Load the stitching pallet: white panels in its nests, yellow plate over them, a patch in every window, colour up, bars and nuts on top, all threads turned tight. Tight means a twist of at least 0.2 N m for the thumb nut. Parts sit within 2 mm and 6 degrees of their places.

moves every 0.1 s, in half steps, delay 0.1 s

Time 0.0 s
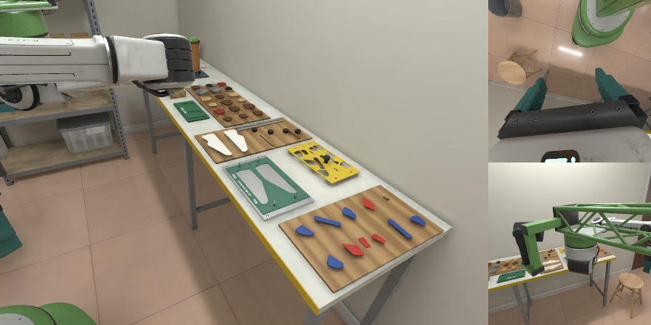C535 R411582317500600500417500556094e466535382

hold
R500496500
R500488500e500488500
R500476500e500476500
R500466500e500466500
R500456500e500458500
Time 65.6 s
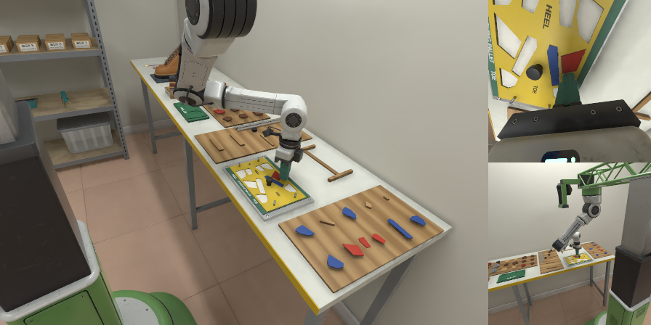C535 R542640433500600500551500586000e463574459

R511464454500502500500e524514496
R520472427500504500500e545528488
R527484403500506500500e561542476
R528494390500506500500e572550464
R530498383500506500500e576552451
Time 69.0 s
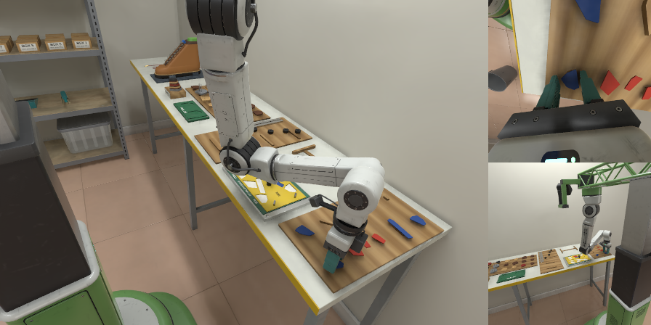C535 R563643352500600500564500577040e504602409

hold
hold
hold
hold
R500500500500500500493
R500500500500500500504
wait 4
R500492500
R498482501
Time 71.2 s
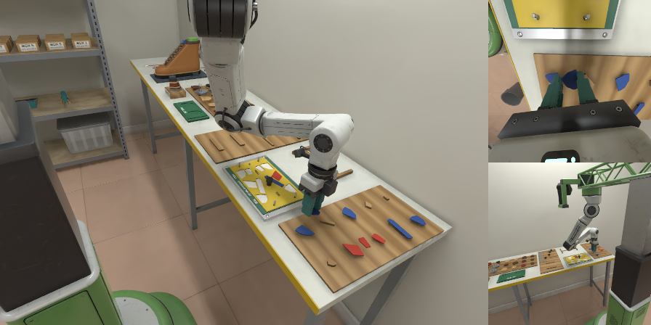C535 R553633390500600500578500562030e497589446

R470500619500518500500e430428583
R470504613500516500500e431428567
R477516595500514500500e442442546
R483528570500510500500
R491530539500506500500
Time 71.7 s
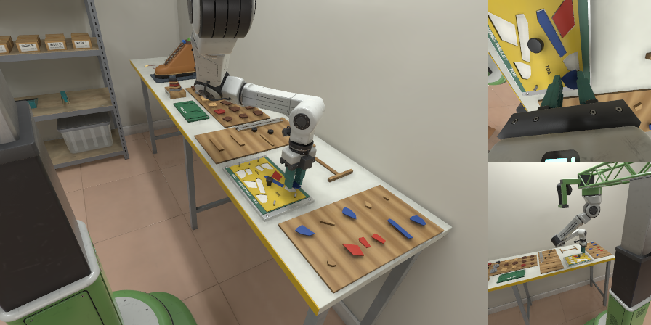C535 R546636420500600499587500549030e477569467

R495528517
R499520503
R500510500
hold
hold
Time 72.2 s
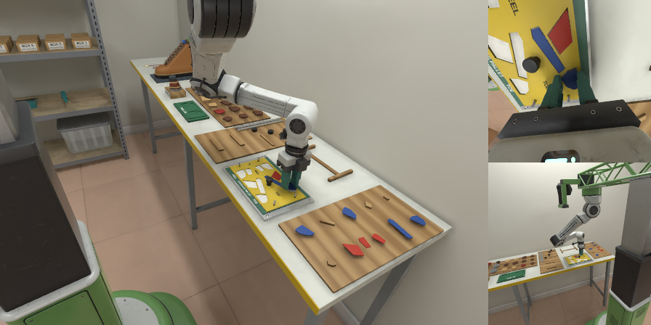C535 R545641423500600500588500548030e476569467

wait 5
R500504500
R500506500
R502506499
R502506499
hold
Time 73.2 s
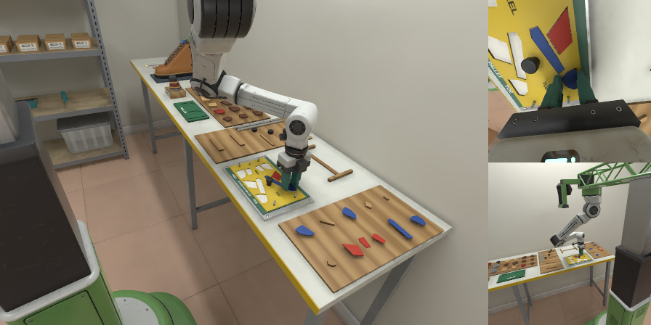C535 R545642423500600500588500548030e476569467

hold
hold
R497498499
hold
hold
R500500500
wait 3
R500498500
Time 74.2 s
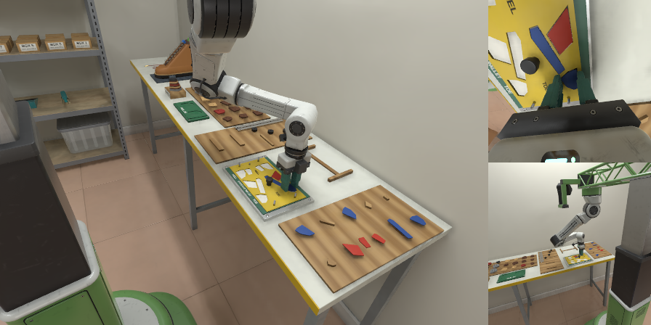C535 R545642422500600500588500548030e476569467

hold
R500500500
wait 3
R500500500502500499510
R500500500502500499507
hold
hold
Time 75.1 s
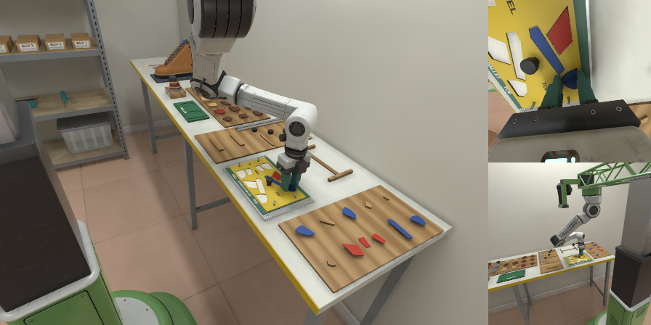C535 R545642423500600500588499548033e476569467

hold
hold
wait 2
R500496500
R500490500500500500463
R500486500
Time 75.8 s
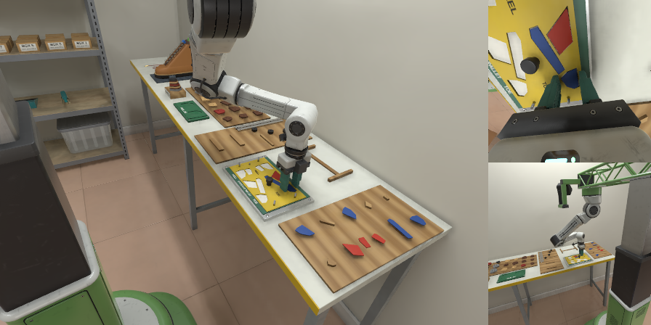C535 R545641423500600500588499548037e476569467

R497484497
R489488493500496500500
R481494490500492500500
R476498485500490500500
R475500483500488500500
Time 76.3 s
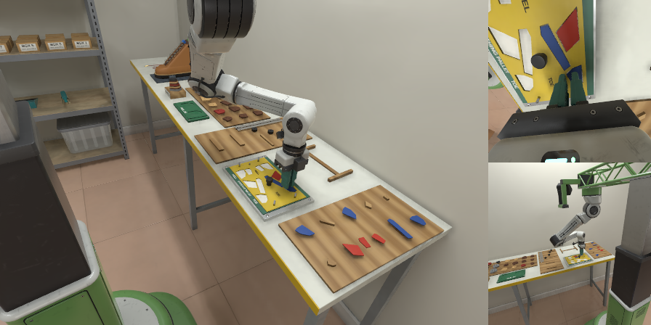C535 R542639420501600500585499552002e473569467

R481504488500490500500
R487508492
R494512496499498503500
R497514499
R500512500500500500500
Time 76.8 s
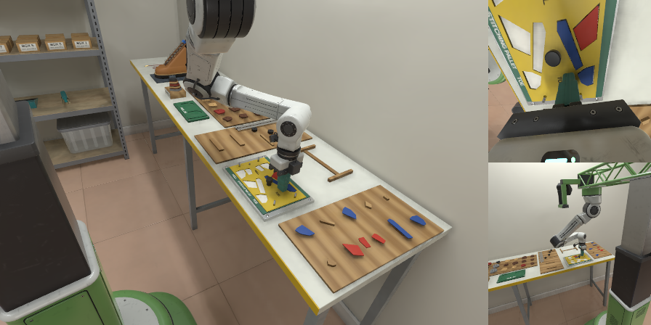C535 R538641419500600500583500556000e471570465

R500506500
hold
R503500501e496504495
R505500502
R506500504
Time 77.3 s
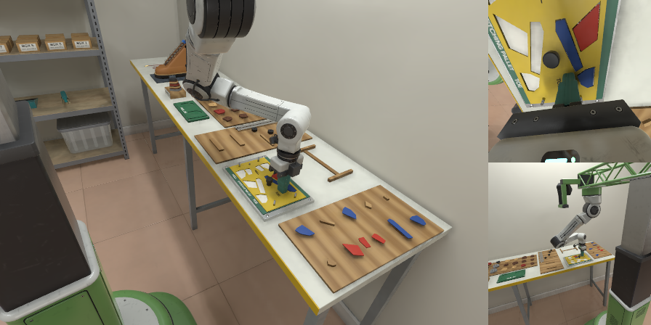C535 R539642419500600500583500556000e471571464

R506498504
R506498504
R504500505
hold
hold
